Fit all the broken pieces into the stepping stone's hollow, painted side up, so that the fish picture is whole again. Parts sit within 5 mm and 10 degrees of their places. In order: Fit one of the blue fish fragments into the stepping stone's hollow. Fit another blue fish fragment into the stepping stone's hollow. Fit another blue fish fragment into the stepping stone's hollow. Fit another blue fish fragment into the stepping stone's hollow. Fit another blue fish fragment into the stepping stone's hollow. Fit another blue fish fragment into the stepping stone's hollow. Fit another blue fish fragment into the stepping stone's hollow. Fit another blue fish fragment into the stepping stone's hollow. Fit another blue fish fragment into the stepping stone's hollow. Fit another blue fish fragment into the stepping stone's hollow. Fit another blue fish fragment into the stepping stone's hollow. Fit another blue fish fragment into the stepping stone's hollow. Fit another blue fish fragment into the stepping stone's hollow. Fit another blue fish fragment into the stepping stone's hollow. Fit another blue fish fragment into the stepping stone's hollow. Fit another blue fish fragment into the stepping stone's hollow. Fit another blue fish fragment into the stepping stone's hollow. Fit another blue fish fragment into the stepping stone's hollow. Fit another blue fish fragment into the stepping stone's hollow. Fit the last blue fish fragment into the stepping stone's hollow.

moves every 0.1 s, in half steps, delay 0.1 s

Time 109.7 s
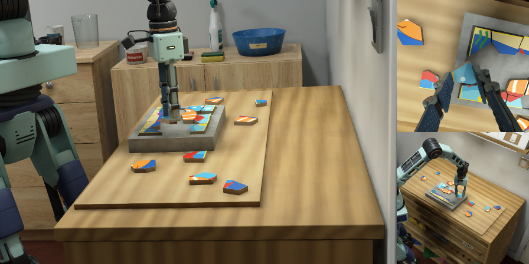C517 R477595619500600499459501591038e412468634

R548502600502408498500
R547506598502410498500
R546512600500410498500
R545516593500414498500
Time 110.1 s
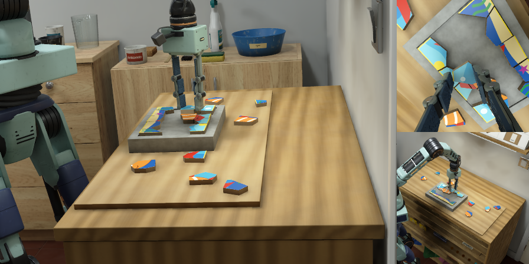C517 R488596640500600500410500543038e418471637

R539516580500426500500
R525512554502450500500
R514506528502474498500
R505502511500490498500
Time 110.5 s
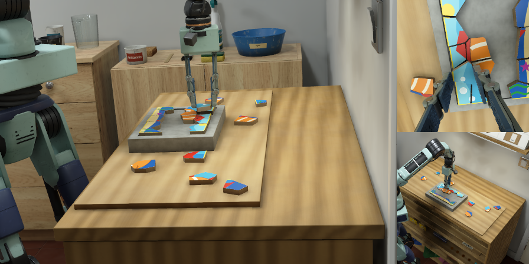C517 R495599655499600500400499497038e427477639

hold
R500500500500500500500
hold
hold
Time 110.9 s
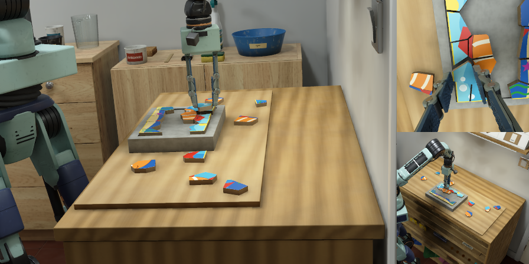C517 R496599656500600500400500494038e427478639

R498504498
R499510496
R499514496
R500514498e503510492
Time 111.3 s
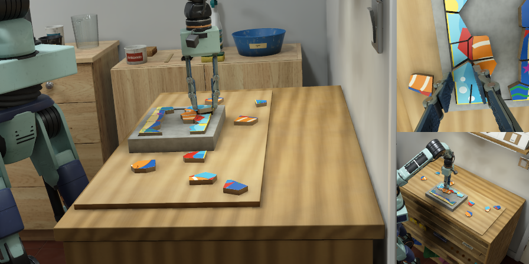C517 R496600656500600500400500494038e427478639

R500510500
R500508500
hold
hold
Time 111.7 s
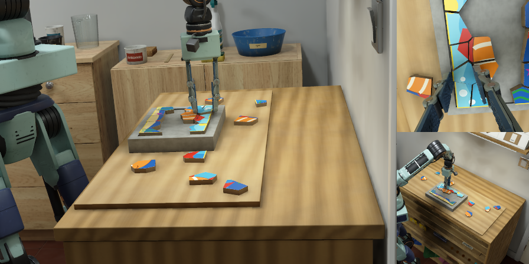C517 R496603655500600500400500494038e428480638

hold
R500500500500500500510
R500500500500500500508
hold
hold
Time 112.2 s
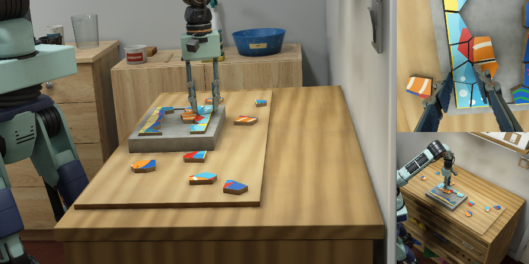C517 R496603656500600500400500494044e428480638

hold
hold
R500490500
R500478502
R505468507
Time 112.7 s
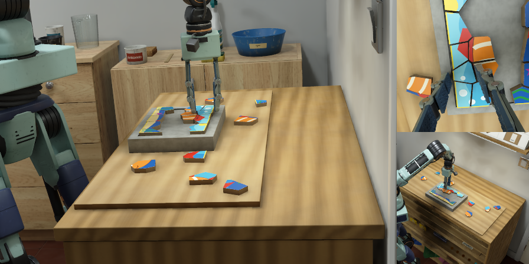C517 R496602656500600500400500494046e428480638

R514464516
R535476541
R552494562
R566502578500502502500
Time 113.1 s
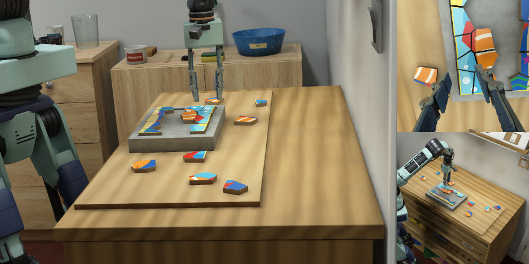C517 R499595660500600500400500494046e428478641

R571502583
R572502587
R572502587500502498500
R572504587
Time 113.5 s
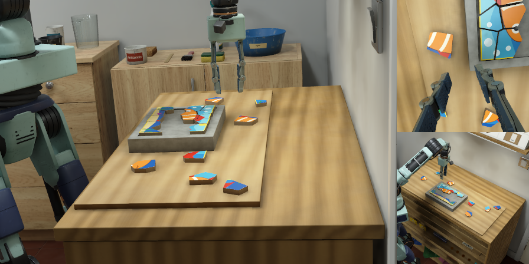C517 R514596678499600500400499495046e441487652

R571508585498502498500
R567518580498502498500
R559526569500502498500
R540522544
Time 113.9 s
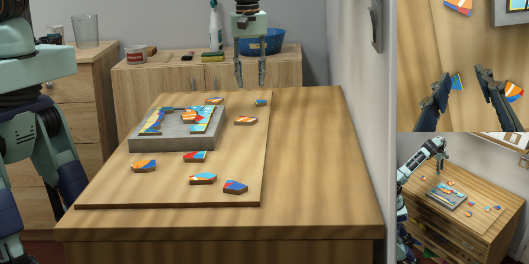C517 R530597697499600499400499497046e452500669

R523516523
R509506507
hold
hold
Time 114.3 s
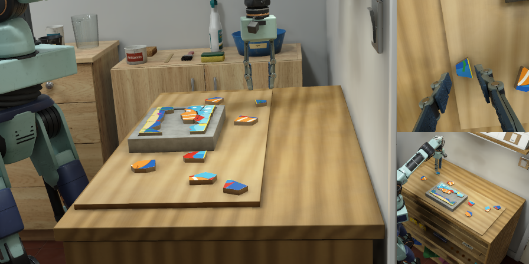C517 R536601704499600500400499498046e456509676

hold
R500514500
R500528500
R498538500
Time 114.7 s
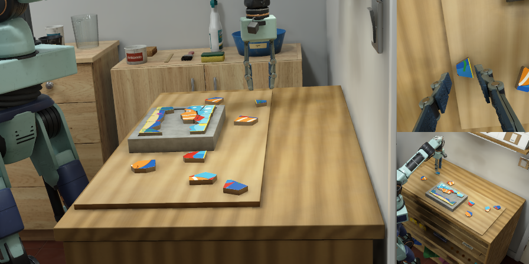C517 R536602703500600500400500498046e456509676

R500536500
R498534500
R500524500e503516494
R500514500
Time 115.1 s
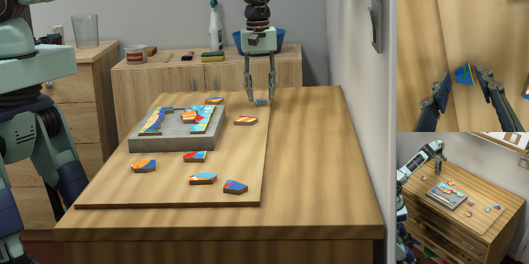C517 R536610703500600500400500498046e457513676

R500506498
hold
R500500500
R500500500500502500460
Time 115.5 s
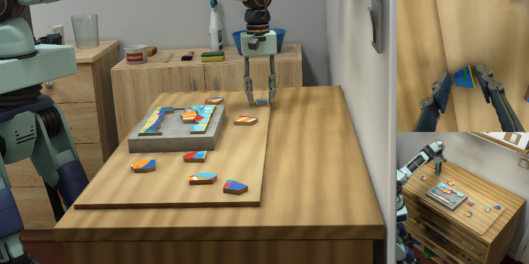C517 R536612703500600500400500498046e457515676

R500500500500502500460
R500500500500500500460
R500500500500500500461
hold
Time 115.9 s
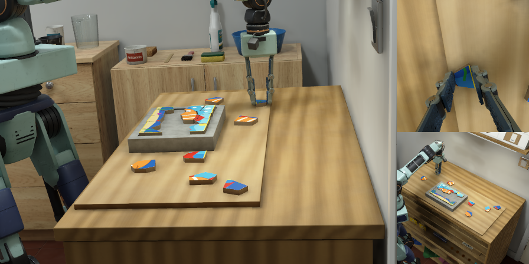C517 R536612703500600500400500498031e457515676

hold
hold
hold
R500488500
R498474500500502500500
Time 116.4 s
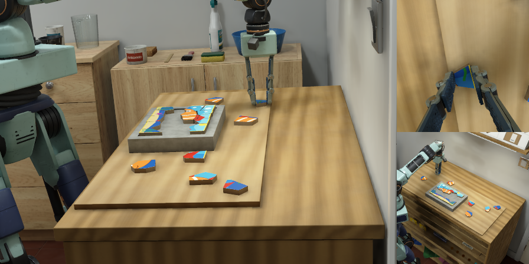C517 R536612703500600500400500498031e457515676

R487446494500512500500
R470426484500526500500
R444430468500548502500
R417448456500570502500
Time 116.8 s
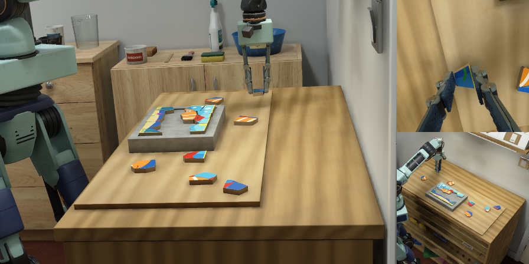C517 R533601702501600500400501508031e454504672

R404472450500582502500
R398490447501584504500
R400500447501584504500
R402500448500586502500e442432484
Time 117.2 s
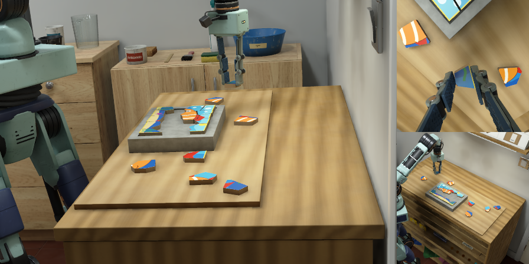C517 R513594691501600500421501561031e442481664

R400500447500586502500e441436490
R401504445500586502500
R408510451502580502500
R419518458500568502500
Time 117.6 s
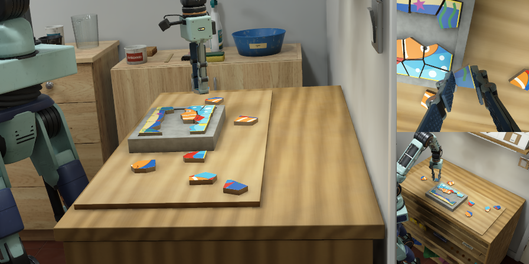C517 R491595680501600499475501597031e428466662

R446516470499546504500
R474510486500524502500
R491506495500510502500
hold
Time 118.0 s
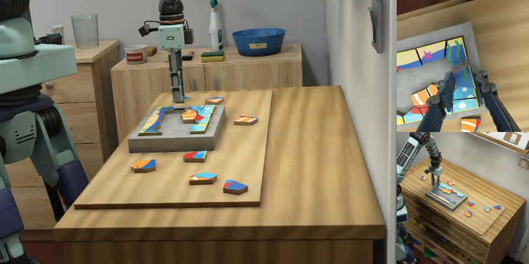C517 R478598673500600500512500599031e423461663

hold
hold
R500506498
R500514498
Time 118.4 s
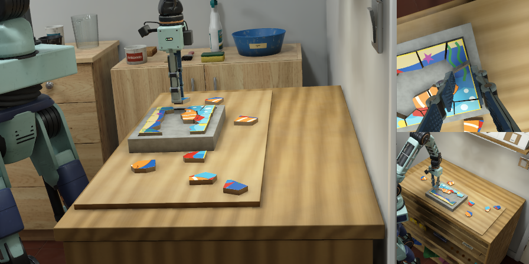C517 R478598673500600500513500599031e423462663

R500520500
R500522500
R500520500
R500514500
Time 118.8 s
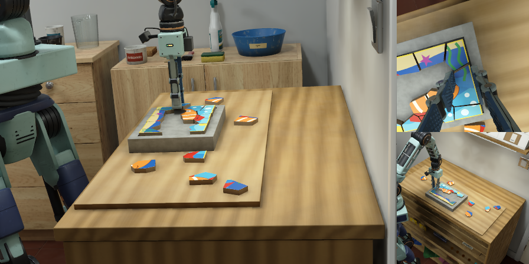C517 R478603673499600500513500599031e425464663

R500506500
R500502500
hold
hold
R500500500500500500510
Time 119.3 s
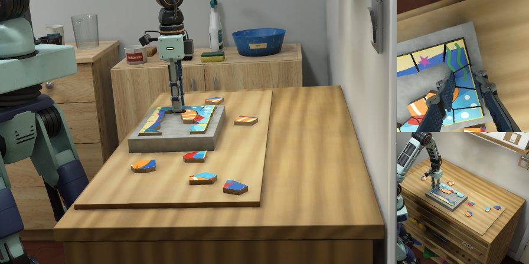C517 R478604673500600500513500599031e427465663

R500500500500500500508
hold
hold
hold
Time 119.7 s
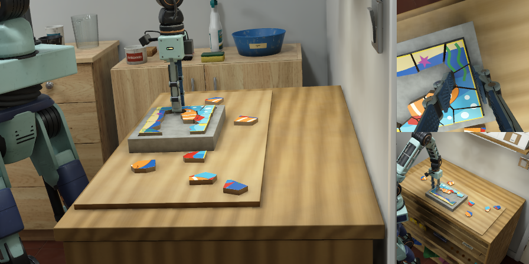C517 R478604673500600500513500599039e427465663

hold
R500488500
R502474502500500500524
R503462507500506500500
R508458517500518500500
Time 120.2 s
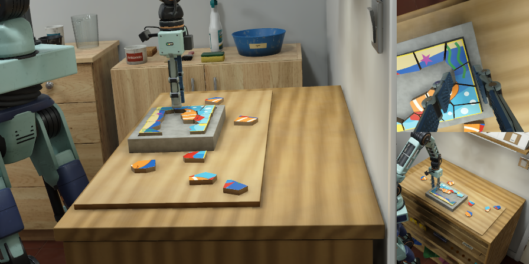C517 R478600673500600500514500599045e425463663

R519470539500542500500
R532490561500568500500
R538502576500582502500
R541502585500590500500
